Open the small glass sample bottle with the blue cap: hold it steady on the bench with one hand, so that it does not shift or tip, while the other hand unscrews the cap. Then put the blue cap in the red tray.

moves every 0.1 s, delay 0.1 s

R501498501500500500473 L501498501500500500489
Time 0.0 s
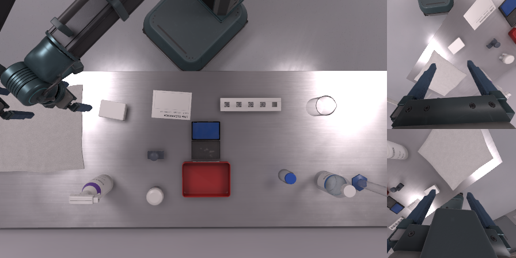C590 R380704268500600500430500571080e391641292 L419704274500600500570500428080e438641291

L502498499501497501500
L505498494503491503500
R505498496498498500500 L510497486506481506500
R512498488496495499500 L517496478509471510500
R525497474492489498500 L522494471511465512500
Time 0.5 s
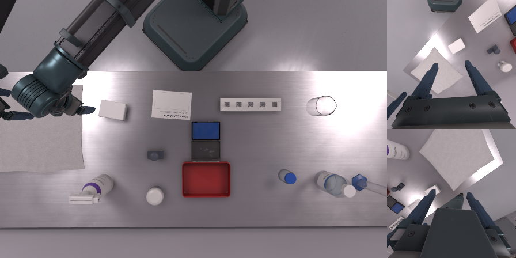C590 R381704267500600498428501570080e392641291 L422704269493600506582509444069e442641286

R538495460487483496500 L526491467513462512500
R548493453483480496500 L529488464514461512500
R553490451481479496500 L533486462514461513500
R558487451481479497500 L538484461514461513500
R559485453481481497500 L542482460515462513500
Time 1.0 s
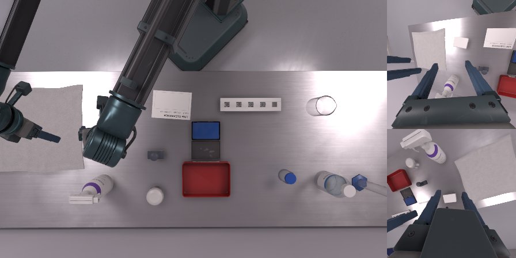C590 R407701241512595471409522535053e408641283 L439698247459590515590537523069e476641262

R559482456481482497500 L546481460515464513500
R560480459480482498500 L549480461514466512500
R562478462480483499500 L551480464513468512500
R563476465481484499500 L554480466513470512500
R564475468481486499500 L556480469512473512500
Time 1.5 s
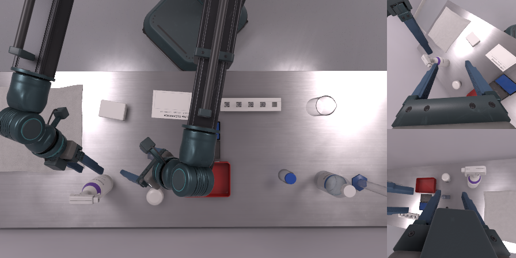C590 R436693220526582449405530500053e424641278 L463690228436577505553540575069e504641251

R564474471481487499500 L557481472511474511500
R566473475481487499500 L559482475510476511500
R566472478482488499500 L560482478508477511500
R567472481482490499500 L562482480508478511500
R568472484483491499500 L563483484507479510500
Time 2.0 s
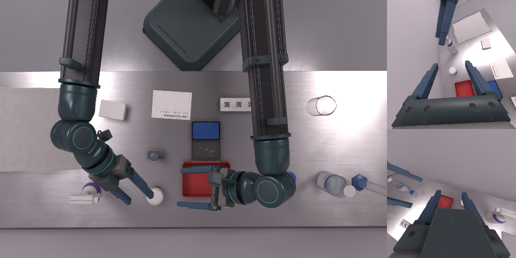C590 R471680205540562433409525468053e446641273 L494681212423562486506528596069e538641247

R568472488483491500500 L564484487506481510500
R569472491484491500500 L565485490506482509500
R569474495485492499500 L566486493505482509500
R570475499486493499500 L567486496504483508500
R570476503487494499500 L567487500504484508500
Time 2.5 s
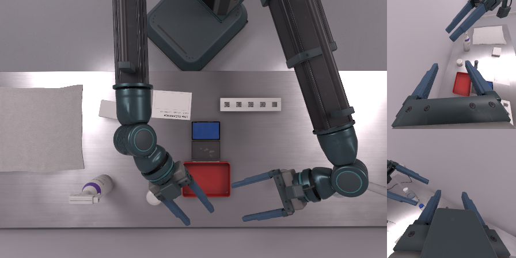C590 R512667199552540425416512447053e477641272 L533673205422550463465514593069e574641253

R570478507489494499500 L567488502503484508500
R570481510490494499500 L567489506502485507500
R571483513491494499500 L567490509502486506500
R571485517493493499500 L567491512502486505500
R570487521494493499500 L567492514501486504500
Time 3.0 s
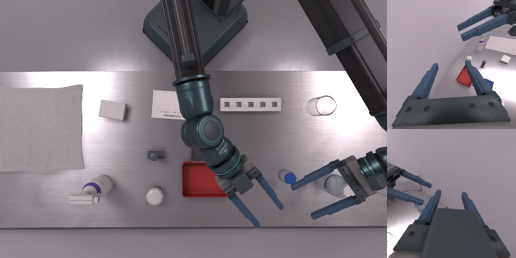C590 R550658203561527426422503437053e505641275 L570669207428543445440503580069e601641264

R563489523495494499500 L561493516500488503500
R556492523497494499500 L554494517500490502500
R542495518498495499500 L540496514500492501500
R527496513499496500500 L526497510500495501500
R513497508 L512498506500498500500
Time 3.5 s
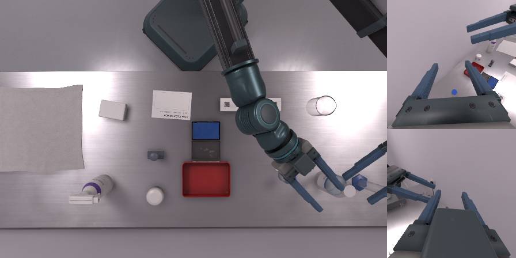C590 R576656213568522430428500430053e524641280 L595667214437540434428500569069e618641275

hold
L500498501
hold
R499498501
hold
hold
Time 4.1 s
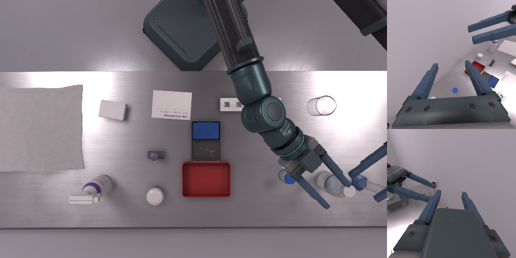C590 R578656213568522431429500430053e525641281 L597667214437541434427500569069e619641276

R499497502500500499500 L498497502
hold
L498497502
hold
R499498501
hold
R499499501 L499499501
R499502501e501504499 L499502501e501504500
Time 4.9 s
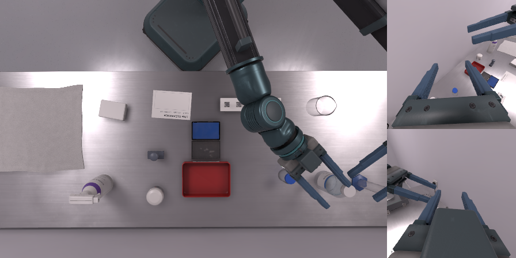C590 R578655214569522431429500430053e525641281 L596667215437540434428500569069e619641276

R499506501e501508499 L500505501e501508500
R499510501e501512499 L500509501e501512500
R499512502e501514499 L499512501e501514500
R499515502e501518499 L499515502e500518500
R499519501e501520499 L499518502e500520500
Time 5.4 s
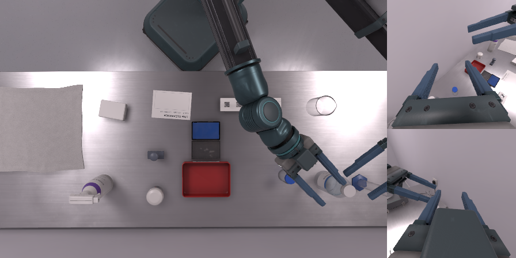C590 R577662214569522431429500430053e525648281 L596674215437540434428500569069e619648276

R500522501e502522498 L500521501e500522499
R500525501e502523498 L500524501e500523498
R500526501e502523498 L499526501e499523498
R499526501e501522498 L499526501e499522498
R499524502e501522499 L499524501e500522499
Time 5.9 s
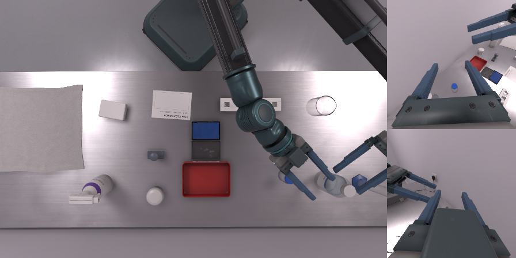C590 R578675214568523431429500430053e525660281 L596687215438542434428500569069e619660276

R499522501e501522499 L499522501e500522499
R499523501e501522499 L499522501e500522499
R499523501e501522499 L500522501e501522499
R499523501e501522499 L500522501e501522500
R499523501e501522499 L500522501e500522500
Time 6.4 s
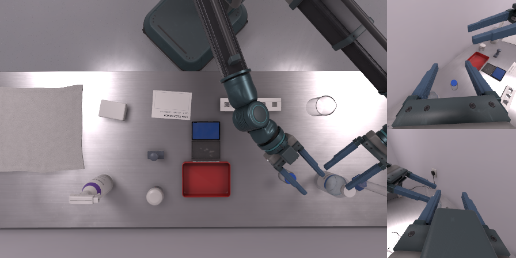C590 R577687214568523431429500430053e525670281 L596698214438542434428500569069e619670276

R500523501e501522499 L499523501e500522500
R500523501e501522499 L499523502e500522500
R500523501e501522499 L499523501e500522500
R499524501e501522499 L500523501e500522499
R499524502e501523499 L499524501e500523499
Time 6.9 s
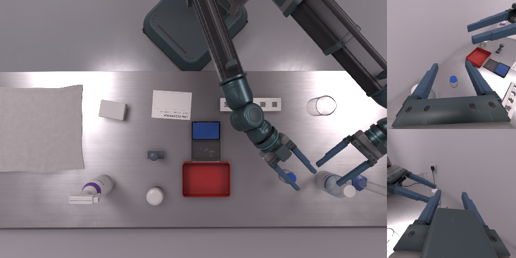C590 R577701214568524431429500430053e525685281 L596712215438542434428500569069e619685276

R499522501e501522499 L499522501e500522500
R499522501e501522499 L499522501e500522500
R499523501e501522499 L500522501e501522500
R499524501e501522499 L500523501e500522500
R500523501e501522499 L500523501e500522499
